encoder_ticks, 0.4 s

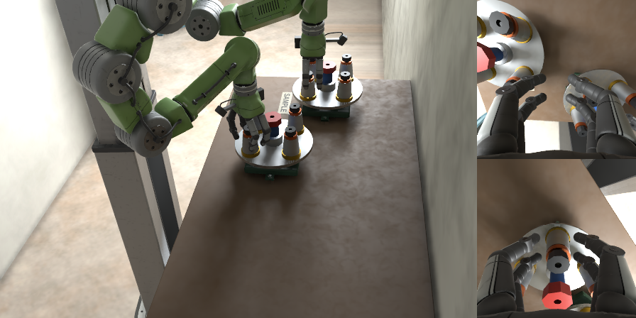R joints -48 -54 57 104 128 137 45, 223 -40 114, 0 0 -100, -66 75 0, 52, tips 19 -33 146, 18 35 147, -18 37 147, -18 -34 147. L joints -10 -44 87 69 123 145 -140, 396 144 178, 0 0 -100, -5 -100 0, 33, tips 19 25 147, 18 -24 147, -18 -24 147, -18 24 147. Torso joints 827. Base. Camera 361 -1171 960, -12 77 -63, 99 8 -8
1506,1439,2698,3231,3506,3612,2555,52,19,-33,146,18,35,147,-18,37,147,-18,-34,147,1939,1543,3034,2832,3443,3693,450,33,19,25,147,18,-24,147,-18,-24,147,-18,24,147,827,0,0,2048

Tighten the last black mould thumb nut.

1570,1355,2884,3193,3402,3747,2387,60,19,-37,147,18,38,147,-18,39,147,-18,-39,146,1939,1543,3034,2832,3443,3693,450,33,19,25,147,18,-24,147,-18,-24,147,-18,25,147,827,0,0,2048
